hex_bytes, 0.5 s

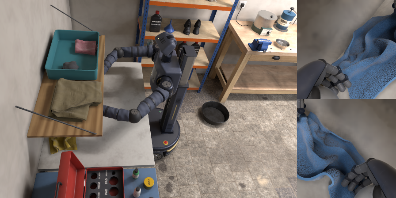R -340 1373 1264, -16 99 -3, -97 -16 -20, 32, tips 15 23 124, 21 70 125, 4 70 125, -13 71 122, -28 73 109. L -362 1373 1054, -15 99 5, 93 16 -33, 32, tips 15 -23 124, 21 -70 125, 4 -70 125, -12 -71 122, -27 -73 109. Base. Camera 2204, 10 73 68, 99 -13 0

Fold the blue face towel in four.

7FE8288719917EF7FDAAF8008008008008008008008008008008008008008008007F67D1874680808801A9A800800800800800800800800800800800800800800800800800800
